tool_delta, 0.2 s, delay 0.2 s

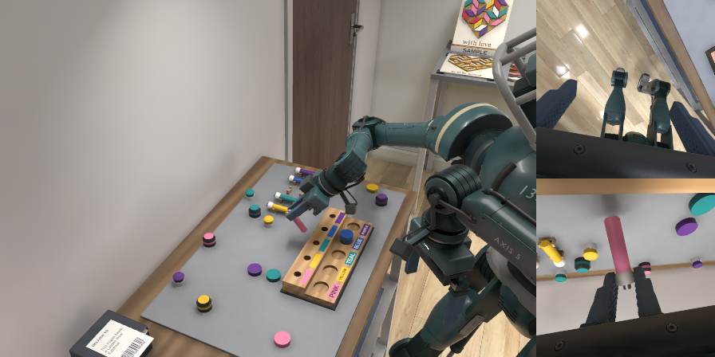R 42 790 1011, -65 75 15, -20 2 -98, 21. L 254 626 579, 0 100 0, -28 0 96, 110. Base. Camera 913, -1 56 83, 100 3 0

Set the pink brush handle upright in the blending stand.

R504556480496476497480 L500500500 B500500500
